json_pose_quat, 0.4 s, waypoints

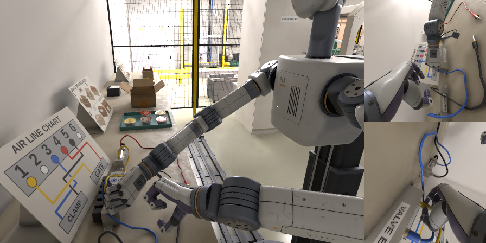R 748 135 65, 92 -8 -37, 6 100 -6, 2, tips 16 34 106, 18 57 109, 6 45 63, -10 44 56, -22 42 51. L 606 291 144, 66 -9 -74, -31 87 -38, 19, tips 17 -23 106, 17 -71 107, 6 -44 74, -10 -40 66, -22 -39 60. Base. Camera 595 704 525, -13 -93 -35, -99 14 -1
{"right": {"position": [0.748, 0.135, 0.065], "rotation": [0.558, 0.007, 0.829, -0.042], "gripper": 0.002, "thumb": [0.016, 0.034, 0.106], "index": [0.018, 0.057, 0.109], "middle": [0.006, 0.045, 0.063], "ring": [-0.010, 0.044, 0.056], "little": [-0.022, 0.042, 0.051]}, "left": {"position": [0.606, 0.291, 0.144], "rotation": [0.333, -0.218, 0.908, -0.130], "gripper": 0.019, "thumb": [0.017, -0.023, 0.106], "index": [0.017, -0.071, 0.107], "middle": [0.006, -0.044, 0.074], "ring": [-0.010, -0.040, 0.066], "little": [-0.022, -0.039, 0.060]}, "base": [0.000, 0.000, 0.000]}

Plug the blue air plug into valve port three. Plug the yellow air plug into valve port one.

{"right": {"position": [0.748, 0.134, 0.054], "rotation": [0.552, 0.006, 0.832, -0.048], "gripper": 0.000, "thumb": [0.020, 0.057, 0.092], "index": [0.023, 0.033, 0.092], "ring": [-0.011, 0.043, 0.055], "little": [-0.021, 0.042, 0.051]}, "left": {"position": [0.609, 0.292, 0.143], "rotation": [0.332, -0.219, 0.908, -0.130], "middle": [0.006, -0.044, 0.075], "ring": [-0.010, -0.041, 0.065], "little": [-0.021, -0.039, 0.059]}}
